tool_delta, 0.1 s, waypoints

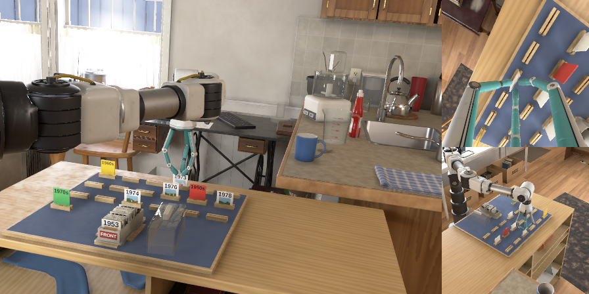R -93 488 1433, 0 100 0, -22 0 -97, 16, tips 0 -15 199, 12 7 199, -12 7 200. Base. Camera 561, 2 27 96, 100 -8 0

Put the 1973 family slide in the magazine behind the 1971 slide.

R500501509499500499489t500505500i495497500m505497500 B500500500
